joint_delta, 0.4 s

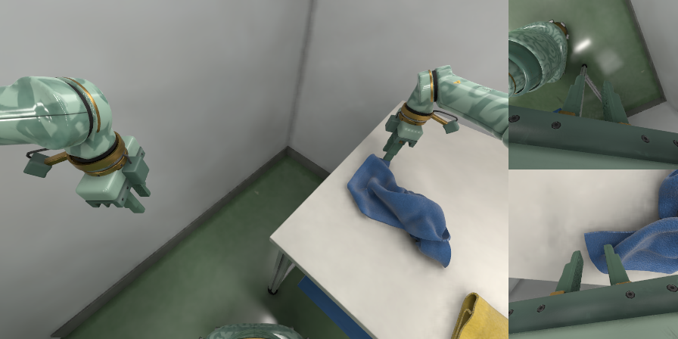R joints 88 40 -93 46 -116 96 88, 597 -406 844, -7 4 -100, -93 36 8, 32. L joints 107 58 -100 133 121 -102 16, 370 223 955, 1 0 -100, 100 0 1, 26. Torso joints 293. Base. Head 0 52. Camera 160 0 1321, 62 0 -79, 0 -100 0

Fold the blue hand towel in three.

R475509513507502475559500 E499500
